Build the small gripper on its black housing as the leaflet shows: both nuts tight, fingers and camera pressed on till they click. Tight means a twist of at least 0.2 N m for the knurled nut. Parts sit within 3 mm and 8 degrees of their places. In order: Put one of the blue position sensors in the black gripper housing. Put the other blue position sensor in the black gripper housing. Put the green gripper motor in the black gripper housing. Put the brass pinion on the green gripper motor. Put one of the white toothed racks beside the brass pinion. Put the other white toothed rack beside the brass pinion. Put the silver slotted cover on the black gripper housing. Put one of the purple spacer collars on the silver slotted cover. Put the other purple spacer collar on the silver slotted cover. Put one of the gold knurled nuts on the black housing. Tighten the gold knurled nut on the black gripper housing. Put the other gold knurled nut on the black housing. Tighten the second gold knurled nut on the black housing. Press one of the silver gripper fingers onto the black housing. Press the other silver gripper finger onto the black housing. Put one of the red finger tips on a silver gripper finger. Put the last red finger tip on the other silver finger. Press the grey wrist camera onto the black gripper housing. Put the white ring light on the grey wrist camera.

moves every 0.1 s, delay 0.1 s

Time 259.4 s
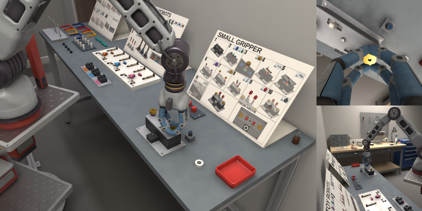C534 R516638418500600500588500452000t519494647i518505647m482507647r482496647e448510428

R500500501500559500500
R500500500500559501500
R500500500500559501500
R500501500499559500500
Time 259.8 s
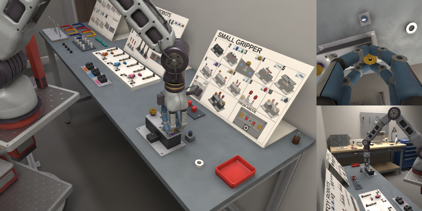C534 R516638418500600500524501403000t519494647i518505647m482507647r482496647e448510428

R499500500499559500500
R499500500500559500500
R499500500500560500500
R499500501500560500500
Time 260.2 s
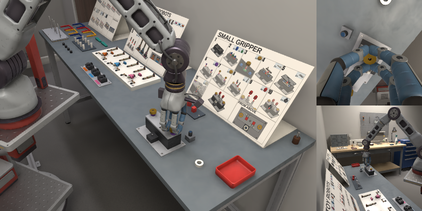C534 R516638418500600500445500417000t519494647i518505646m482507647r482496647e448510428

R499500501500559501500
R499500500500555501500
R499500501499536500500
R499500501499515500500
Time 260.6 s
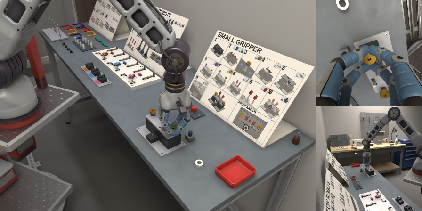C534 R516638418500600501401500484000t519494647i518505646m482507647r482496647e448510428

hold
hold
R499500501501478500500t499510495
R500500501501456500500t499506497i500492496m500490495r500508495
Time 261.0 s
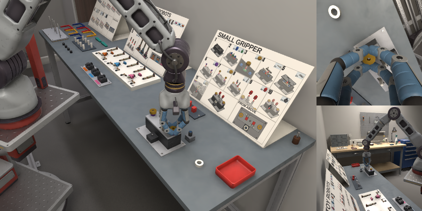C534 R516638418500600500400500497000t519494647i518505646m482507647r482496647e448510428

R500500501500445500500t499498499i500501499m500500498r500498498
R500500501500444500500t499490501i500510501m500507500r500492500
R500500501500443500500t499489501i500511501m500508500r500492500
R500500501501443500500t500490502i500509501m500506501
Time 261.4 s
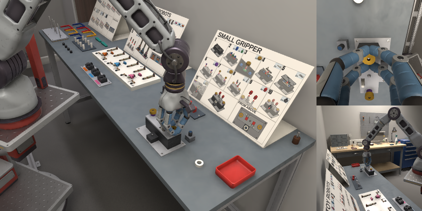C534 R516638418500600500423500436000t519493645i518507646m482508646r482492646e448510428

R500500501501443500500i500505500
R500500500501444500500t500499500i500501500
R500500500500444500500t500502499i500499500
R500500500500445499500
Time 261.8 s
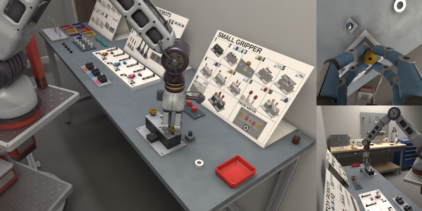C534 R516638418499600500492500400016t519484647i518515647m482514647r482486646e448510428

R500500500500445499500t500501500
R500500500501444500500
R500500500501444500500
R500500500500445500500
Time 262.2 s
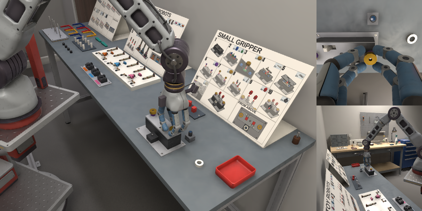C534 R516638418500600500564500423013t518486647i518514647m482514647r482486646e448510428

R500500500500445500500
R500500500500444500500
R500500500500444500500
R500500500500445500500
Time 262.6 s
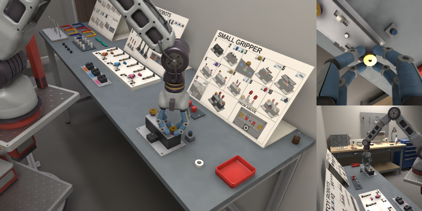C534 R516638418500600500600500491013t518486647i518514647m482514647r482486646e448510428

R500500500501445500500
R500500500501444500500
R500500500500444500500
R500500500500444500500
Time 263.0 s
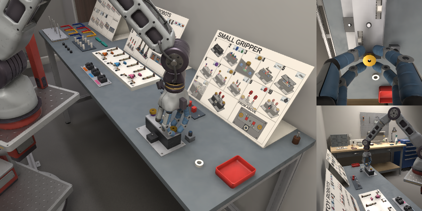C534 R516638418500600501577500563013t518486647i518514647m482514647r482486646e448510428

R500500500500445500500
R500500500500445500500
R500500500500445500500
R500500500500444500500
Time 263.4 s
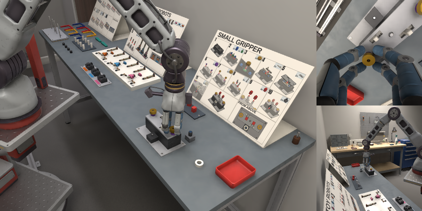C534 R516638418499600500510500599013t518486647i518514647m482514647r482486646e448510428

R500500500500444500500
R500500500501445500500
R500500500501445500500
R500500500500448500500
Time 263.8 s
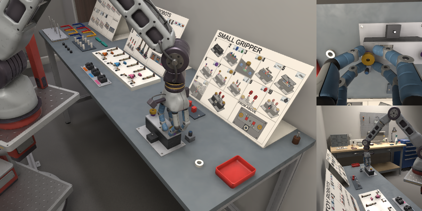C534 R516638418499600500437500578013t518486647i518514647m482514647r482486646e448510428

R500500500500466500500
R500500500500486500500
hold
hold
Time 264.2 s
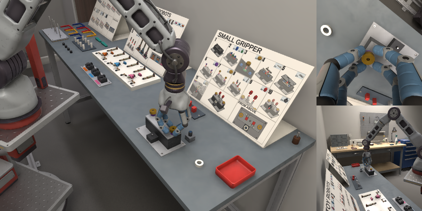C534 R516638418499600500408499538013t518486647i518514647m482514647r482486646e448510428

Rt500502500i500498500m500498500r500501500
Rt500505500i500495500m500495500r500505500
Rt500505500i500495500m500495500
Rt500505500i500495500m500494500r500505500
Rt500505500i500495500m500494500r500505500
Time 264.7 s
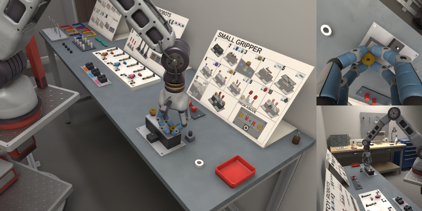C534 R516638418499600500408499538004t518490647i518510647m482509647r482490647e448510428

Rt500505500i500495500r500505500
R500500500500504500500t500503499i500497499m500497499r500503499
R500500500500523500500t500507497i500491496m500491496r500509496
R500500500500544500500i500492497r500508497
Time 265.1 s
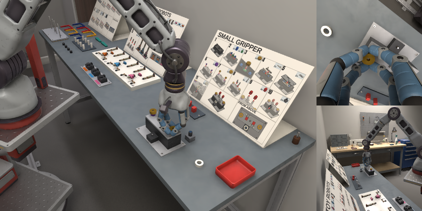C534 R516638418499600500410499543000t519493647i518507647m482506647r482493647e448510428

R500500501500556500500
R500500501500559500500t500507497i500492497m500491496r500508497
R500500500500559500500t500508497i500491496m500489496r500509496
R500500500499559500500t500509496i500490495m500488495r500511495
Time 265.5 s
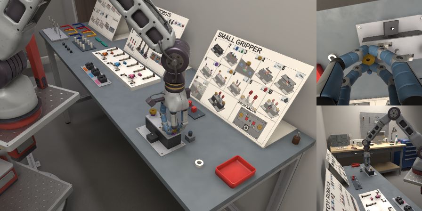C534 R516638418500600500465499594000t519493647i518505647m482506647r482494647e448510428

R500500500499559501500t500509496i500489495m500487494r500512495
R499500500500559501500t500510496i500487494m500485493r500513494
R499500499500559500500t500510495i500487493m500485492r500514493
R499500500500559500500i500486493
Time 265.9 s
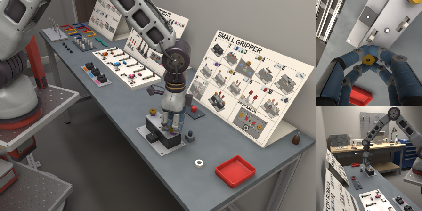C534 R516638418499600500545500589000t519494647i518505647m482506647r482494647e448510428

R499500500500560500500t499510495m500484492
R498500500500560501500
R498500500500559501500
R498500500499559500500t500510495
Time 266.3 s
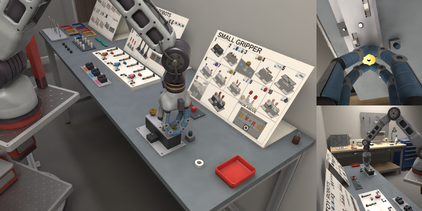C534 R516638418499600501597500526000t518494647i518505646m482506647r482495646e448510428

R499500501499559500500
R499500501500559500500
R500500501500559500500
R499500501500559500500
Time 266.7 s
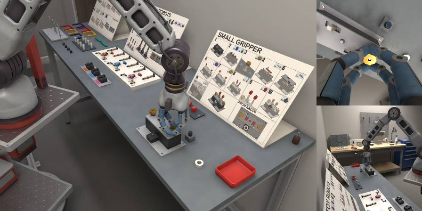C534 R516638418500600500585500447000t519495647i518505646m482506647r482495646e448510428

R500500501500559500500
R499500501500559500500
R500500500500559501500
R500500500500559501500
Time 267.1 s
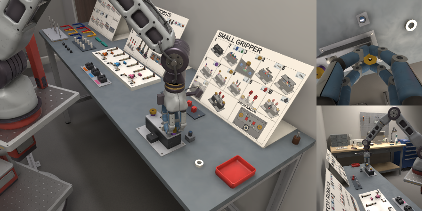C534 R516638418500600500518500402000t519494647i518505646m482506647r482495646e448510428

R500500500499560500500
R499500500499560500500
R499500500499559500500
R499500500500559500500
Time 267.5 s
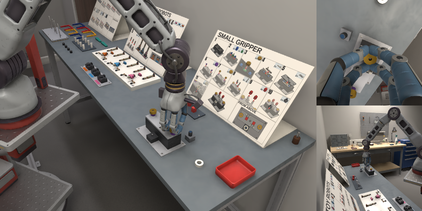C534 R516638418500600500439500421000t519494647i518505646m482505647r482495646e448510428

R499500500500559500500
R498500500500555501500
R498500501500536501500
R499500501500515500500
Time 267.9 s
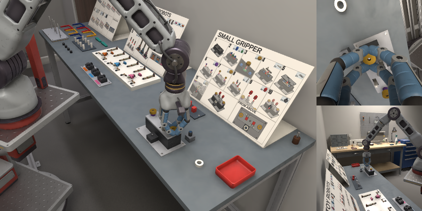C534 R516638418500600500401500487000t519494647i518505646m482505647r482494646e448510428

R499500501500503500500
hold
R500500501500496500500i500487494m500485493
R500500501500476500500t500506497i500492496m500491495r500508496
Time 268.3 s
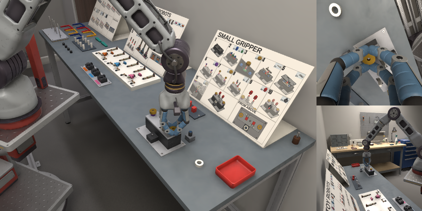C534 R516638418500600500400500493000t519494647i518505646m482505647r482494646e448510428

R500500501500455500500t500498499i500502499m500501498r500499499
R500500501500443500500t499490501i500510501m500508500r500493500
R500499501501440500500t499489501i500511501m500508500r500493500
R500500501501439500500t499491501i500509501
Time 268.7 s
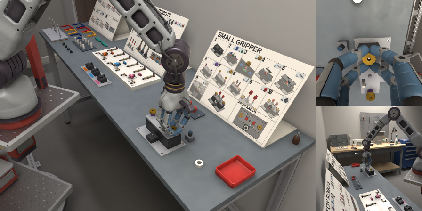C534 R516638418500600500422500438004t519490646i518510646m482509646r482491646e448510428

R500500500500440500500t500496500i500506500
R500500500500441500500t501500500i500502500
R500500500501441500500t500502500i500499500r500499500
R500500500501441500500i500498500
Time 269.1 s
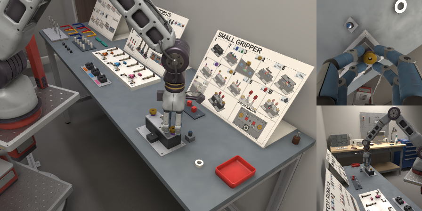C534 R516638418499600500495500400015t519485647i518516647m482514646r482487646e448510428

R500500500501441500500i500498500
R500499500501441499500
R500500500501441499500
R500500500500441500500
